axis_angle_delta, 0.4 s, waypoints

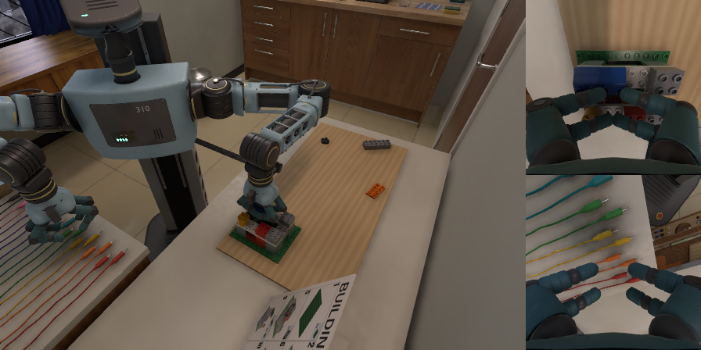R 385 -132 887, 0 0 -100, -50 86 0, 32, tips 19 -24 109, 19 24 109, -19 24 109, -19 -24 109. L 361 320 834, 0 0 -100, 67 74 0, 14, tips 19 15 109, 19 -16 109, -19 -7 108, -19 6 108. Base. Camera 845 266 1451, -71 9 -69, 14 99 -2

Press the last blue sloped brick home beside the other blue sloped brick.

right position: 0.0 0.0 0.0; gripper: 3.2; thumb: 0.0 0.0 0.0; index: 0.0 0.0 0.0; middle: 0.0 0.0 0.0; ring: 0.0 0.0 0.0
left position: 0.0 0.0 -0.2; rotation: -0.39 -0.75 0.54 0.1; gripper: 1.3; thumb: 0.0 0.0 0.0; index: 0.0 0.0 0.0; middle: 0.0 0.0 0.0; ring: 0.0 0.0 0.0
base: 0.0 0.0 0.0
